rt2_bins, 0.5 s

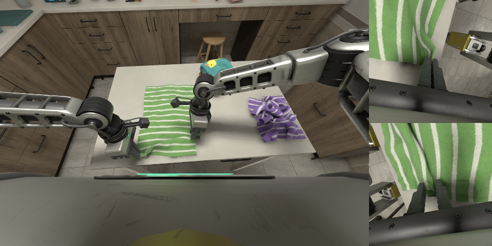R 301 -35 867, -31 12 -94, 95 5 -31, 20. L 220 175 885, -20 -15 -97, -98 -5 21, 2. Base. Head 0 62. Camera 104 0 1333, 47 0 -88, 0 -100 0

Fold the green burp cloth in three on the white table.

0 126 128 158 125 113 128 198 128 128 128 128 128 128 255 128 128 128 128 128
